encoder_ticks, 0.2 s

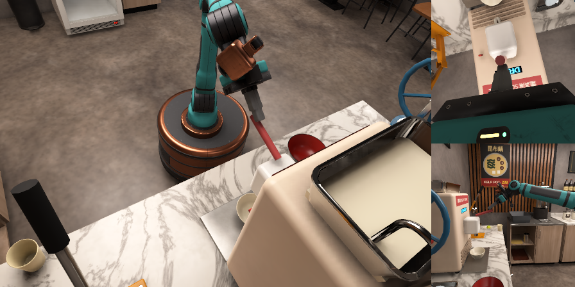R joints -15 -1 78 28 57 -35, 729 276 400, 56 56 -61, -71 71 0, 0. Camera 1220 239 871, -62 -7 -78, -24 97 10
1872,2038,2938,2362,2700,1653,0

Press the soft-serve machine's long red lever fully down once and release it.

1872,2036,2944,2361,2700,1652,0
